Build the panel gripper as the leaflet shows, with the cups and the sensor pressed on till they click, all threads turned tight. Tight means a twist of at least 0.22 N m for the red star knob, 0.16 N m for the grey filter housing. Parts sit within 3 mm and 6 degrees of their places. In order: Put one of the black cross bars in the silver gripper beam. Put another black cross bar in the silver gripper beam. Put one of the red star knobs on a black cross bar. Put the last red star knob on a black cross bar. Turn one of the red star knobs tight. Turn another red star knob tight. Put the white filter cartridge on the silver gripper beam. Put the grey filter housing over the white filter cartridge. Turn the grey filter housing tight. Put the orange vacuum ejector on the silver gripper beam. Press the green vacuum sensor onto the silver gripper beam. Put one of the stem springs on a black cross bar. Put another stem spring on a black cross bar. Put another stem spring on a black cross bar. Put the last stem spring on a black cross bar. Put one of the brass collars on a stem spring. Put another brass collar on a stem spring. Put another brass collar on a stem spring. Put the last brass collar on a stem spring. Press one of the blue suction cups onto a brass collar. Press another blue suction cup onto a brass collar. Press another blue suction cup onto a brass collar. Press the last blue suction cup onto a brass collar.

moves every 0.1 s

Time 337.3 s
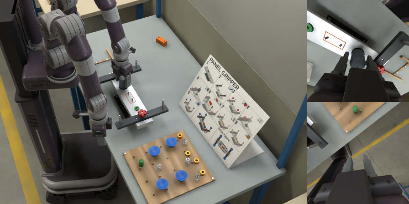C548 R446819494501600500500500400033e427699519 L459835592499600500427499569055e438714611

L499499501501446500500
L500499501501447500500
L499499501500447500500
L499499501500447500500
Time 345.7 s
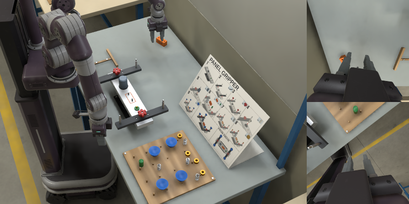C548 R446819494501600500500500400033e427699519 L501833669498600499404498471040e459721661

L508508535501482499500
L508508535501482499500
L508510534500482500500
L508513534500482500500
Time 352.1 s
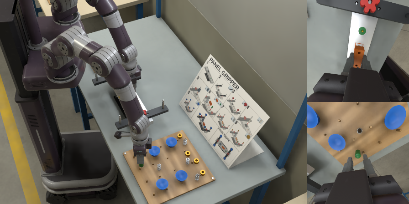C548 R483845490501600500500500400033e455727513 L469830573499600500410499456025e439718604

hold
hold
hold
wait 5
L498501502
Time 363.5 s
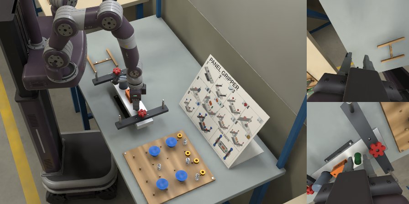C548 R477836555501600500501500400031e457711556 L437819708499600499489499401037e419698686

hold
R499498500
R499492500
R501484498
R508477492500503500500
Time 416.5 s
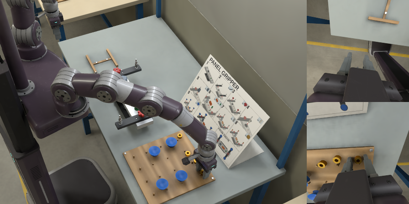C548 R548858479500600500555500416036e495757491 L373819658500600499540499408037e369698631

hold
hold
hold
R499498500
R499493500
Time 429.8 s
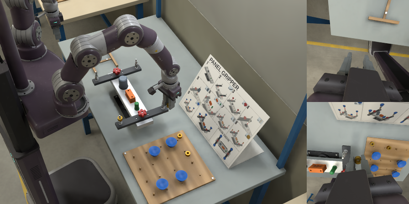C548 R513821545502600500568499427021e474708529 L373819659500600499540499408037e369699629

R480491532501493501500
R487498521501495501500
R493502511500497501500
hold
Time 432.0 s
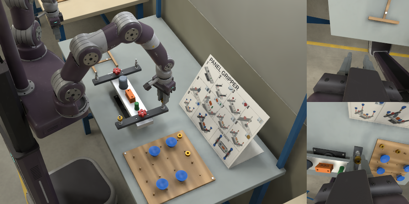C548 R508826553500600500573500431021e473710536 L373819659500600499540499408037e369699629

R500504500
R499505499
R499505499
R499505499
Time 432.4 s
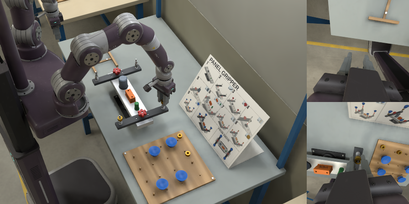C548 R508828554501600500573500431021e474712537 L373819659500600499540499408037e369699629

R500505499
R500504499
R499503499
hold
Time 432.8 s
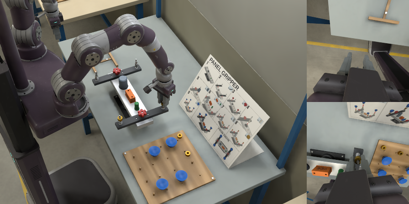C548 R508830554501600500573500431021e474713537 L373819659500600499540499408037e369699629

hold
R500500499501500500512
hold
R499500499500500500500
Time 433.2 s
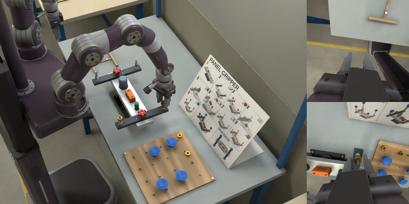C548 R508830554501600501573500431033e475713537 L373819659500600499540499408037e369699629

hold
R499498499
R500493499
R500487499500499500500
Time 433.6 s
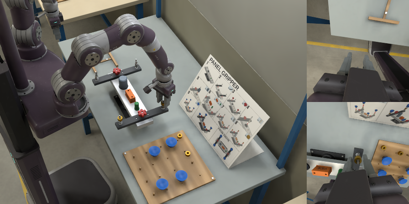C548 R508829554501600500573500432033e474712537 L373819659500600499540499408037e369699629

R500481497500493500500
R501478495500487500500
R504481490500483500500
R507486486500482500500
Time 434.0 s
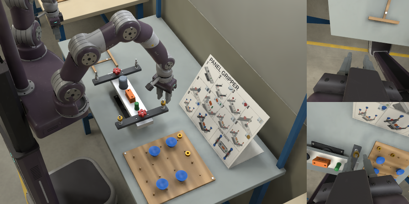C548 R509822552501600501581500442033e471707534 L373819659500600499540499408037e369699629

R510492481500481500500
R511499478500481500503
R512505475500481501500
R513508472500481500500
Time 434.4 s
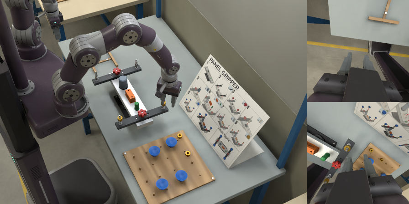C548 R514820543500600501596500471036e474707528 L373819659500600499540499408037e369699629

R515512470500481499500
R515516469500481500500
R515517468499481500500
R516518467499481499500
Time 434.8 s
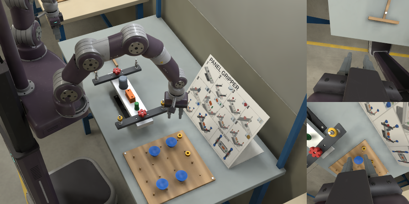C548 R521827529499600501600501500036e480713521 L373819659500600499540499408037e369699629

R516519467500481499500
R516519467500481499500
R516518467499481499500
R516518468499481499500
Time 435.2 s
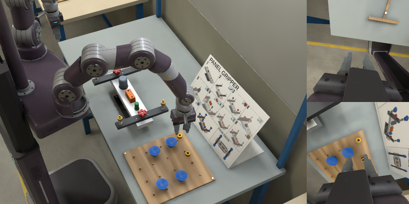C548 R528835515499600501596500528036e487721513 L373819659500600499540499408037e369699629

R515519470500482499500
R514520473500484499500
R510517481499488499500
R505512489499493499500
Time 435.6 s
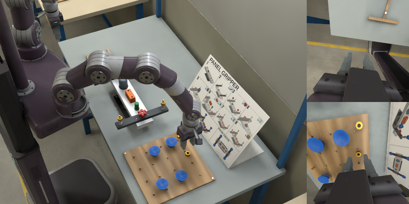C548 R534844504499600501586500550036e491731506 L373819658500600499540499408037e369699629

R501506495500497499500
R500501499500499499500
hold
hold
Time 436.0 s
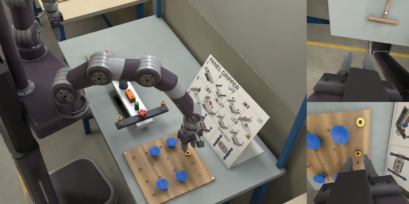C548 R534846503500600501585500553036e491733505 L373819659500600499540499408037e369699629

hold
hold
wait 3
R499504500
R498511500
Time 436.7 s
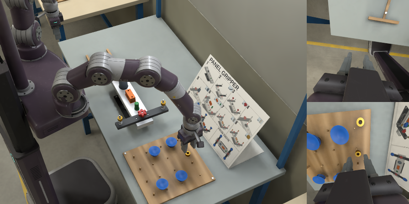C548 R534847503500600501585500553036e492733505 L373819659500600499540499408037e369699629

R499519500
R499523500500500499500
R499520500
R499513500
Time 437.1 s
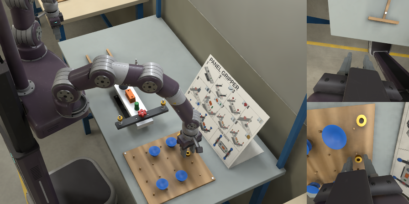C548 R534856503500600501585499553036e493741505 L373819659500600499540499408037e369699629

R499506500
hold
hold
R499499500500500500464
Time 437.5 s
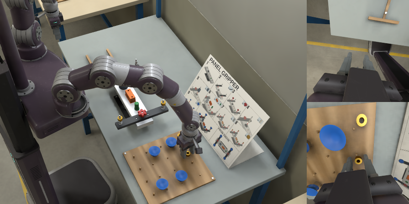C548 R534857503501600501585499553030e494742505 L373819659500600499540499408037e369699629

hold
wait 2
R499498499
R499493499
R499486500
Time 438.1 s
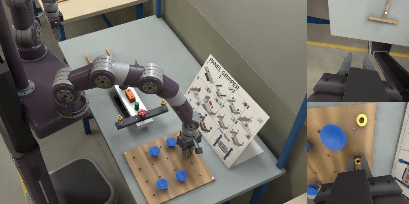C548 R534857503500600501585499553019e493741505 L373819659500600499540499408037e369699629

R498476502500502500500
R495467506500505500500
R487463515500507500500
R479465525500509500500
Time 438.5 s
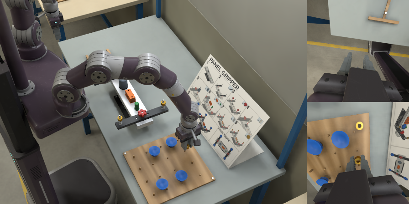C548 R533846505501600500587499549019e490729507 L373819658500600499540500408037e369699629

R473472532500509501500
R469479536500509501500
R467486538500508501500
R466490539501508501500
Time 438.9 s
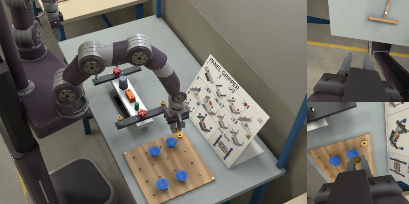C548 R519834522502600499594499535019e482717517 L373819659500600499540499408037e369699629

R466492540501508501500
R465492539501508501500
R464492538501508501500
R464492537501508501500
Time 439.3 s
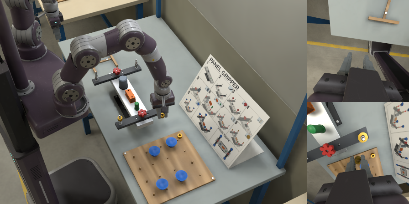C548 R504831539501600500597499523019e474711528 L373819659500600499540499408037e369699629

R463492536500507501500
R462492536501507501500
R462492535501508501500
R461493534501508501500
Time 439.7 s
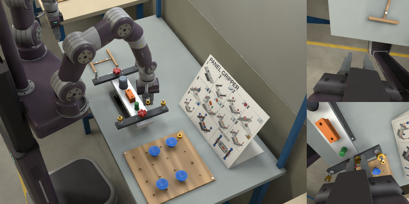C548 R489828554501600500599499512019e464706539 L373819659500600499540499408037e369699629

R460493534501508501500
R460492533501508501500
R459492532501508501500
R459492531501508501500
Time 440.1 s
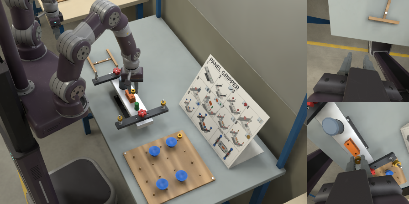C548 R472825569501600500600499500019e452703548 L373819659500600499540499408037e369699629

R458493530501507501500
R457493530501507501500
R456492529500508501500
R456492528500508501500
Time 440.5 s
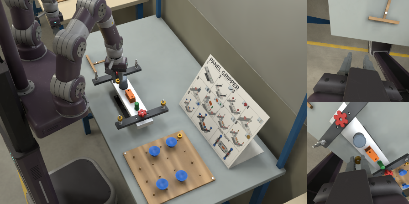C548 R456822581501600500600499491019e440701555 L373819659500600499540499408037e369699629

R456492527501508501500
R457493527501507501500
R459495525501507502500
R464498522501507502500
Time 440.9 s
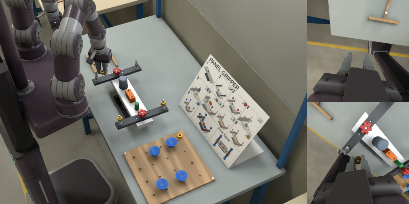C548 R435819594501600500598499478019e428701559 L373819659500600499540499408037e369699629

R475502515501505501500
R486505508
R494504503500501501500
hold
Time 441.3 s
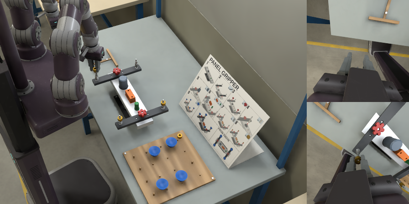C548 R428821599500600500596500474019e424703562 L373819659500600499540499408037e369699629

hold
hold
hold
hold
R500499498
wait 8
R500500499
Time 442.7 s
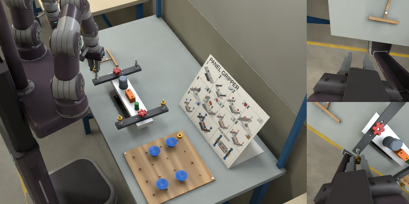C548 R428820599500600500596500473019e424703562 L373819659500600499540499408037e369699629

R501502499
R501504499
R500505499
R500505499
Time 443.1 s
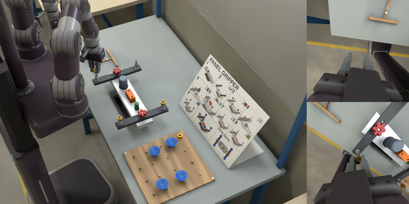C548 R428823599500600500596500473019e424704563 L373819659500600499540499408037e369699629

R500505499
R500505499
R500504499
R500504499
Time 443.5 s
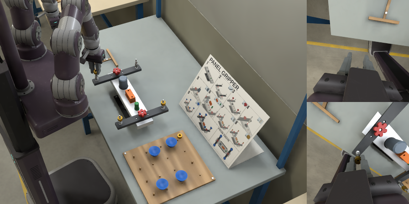C548 R428825599500600500596500473019e424706565 L373819659500600499540499408037e369699629

R500505499
R500505499
R500505499
R500505499
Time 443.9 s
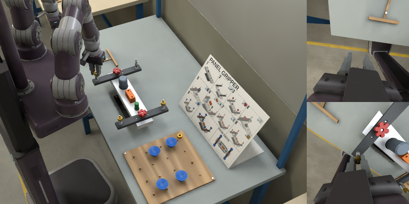C548 R428828599500600500596500473019e425708566 L373819659500600499540499408037e369699629

R500505499
R500504499
R500504499
R500503499
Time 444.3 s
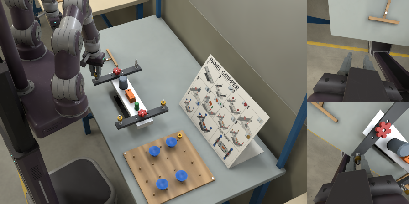C548 R428830599500600500596500473019e425710567 L373819659500600499540499408037e369699629

hold
hold
R500500499501500500514
hold
hold
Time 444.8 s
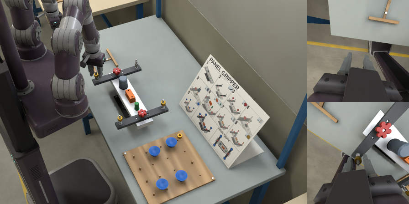C548 R428830599500600501596500473033e425710567 L373819659500600499540499408037e369699629

hold
R499497498
R500491498
R503482495
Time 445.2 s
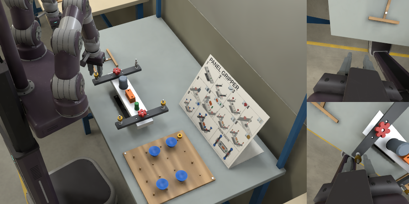C548 R428828599500600501596500473033e425709566 L373819659500600499540499408037e369699629

R510474488
R519475479500500500503
R529484469
R535493462500500499500
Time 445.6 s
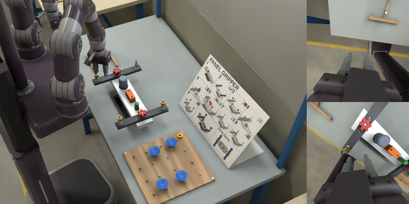C548 R438819589500600501596501473036e429700558 L373819659500600499540499408037e369699629

R536500460
R537504461
R538505462
R538504462
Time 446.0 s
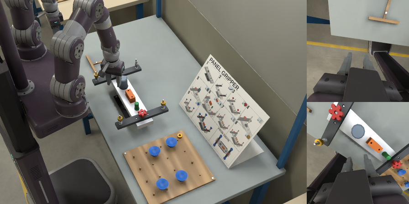C548 R454820573500600502596501473036e440698550 L373819659500600499540499408037e369699629

R539504462
R541505463
R542506465
R542505466
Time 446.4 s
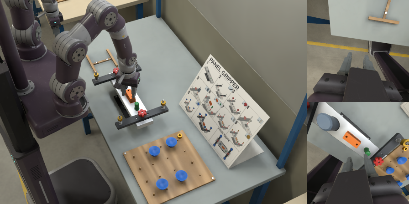C548 R472823558500600502596501473036e452699542 L373819659500600499540499408037e369699629

R543505467
R544505469
R545505470
R546505471
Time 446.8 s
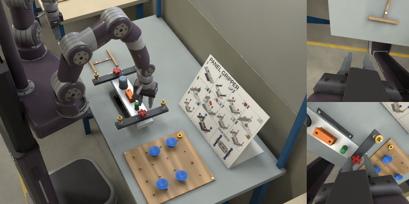C548 R491825545500600502596501473036e464703533 L373819659500600499540499408037e369699629

R546505473
R547506474
R547507475
R546511476
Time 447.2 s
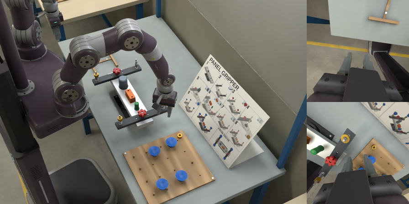C548 R509827536500600501596500474036e475709525 L373819659500600499540499408037e369699629

R544518478
R537526480
R527533485
R517533491
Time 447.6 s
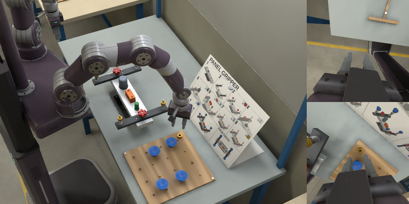C548 R525840528500600501596501473036e486723521 L373819659500600499540499408037e369699629

R507524495
R502514498
hold
hold
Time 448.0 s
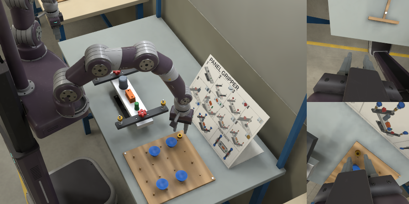C548 R527846527501600501596500473036e488729521 L373819659500600499540499408037e369699629

hold
hold
R499506500
R499513500
R500518500
